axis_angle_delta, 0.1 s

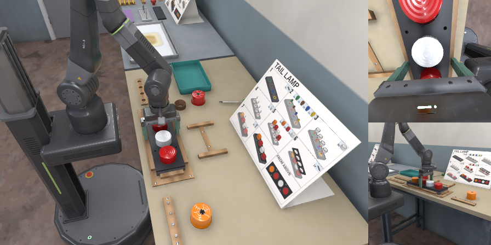R 331 -190 37, 0 0 -100, -100 1 0, 110. Base. Camera 236 -891 760, 18 70 -69, 97 -25 0

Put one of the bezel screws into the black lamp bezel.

position: 0.0 -0.1 0.7; rotation: -0.13 -0.67 -0.73 0.4; gripper: 11.0
base: 0.0 0.0 0.0
